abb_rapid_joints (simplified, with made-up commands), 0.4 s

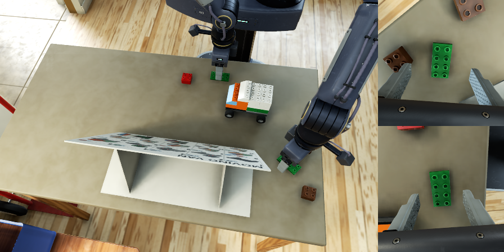R joints -19 63 21 115 -70 39 2, 316 32 47, 0 -1 -100, -99 -15 0, 62. L joints 18 56 7 76 -35 48 -110, 557 309 52, 0 0 -100, 87 -50 0, 84. Torso joints 527. Base. Camera 899 169 773, -42 -20 -88, -33 94 -5
T_ROB_R: MoveAbsJ [-19.5,63.4,21.0,114.7,-70.2,38.9,1.5], v10, fine, tool0;
T_ROB_R: g_MoveTo 61.6;
T_ROB_L: MoveAbsJ [18.0,56.2,7.0,76.4,-34.9,48.1,-110.2], v10, fine, tool0;
T_ROB_L: g_MoveTo 83.7;
Set_torso [527.3];
Set_base [0.0,0.0,0.0];

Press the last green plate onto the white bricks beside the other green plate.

T_ROB_L: MoveAbsJ [18.1,56.7,6.8,76.5,-35.3,47.2,-110.1], v20, fine, tool0;
Set_base [0.1,-0.1,0.0];
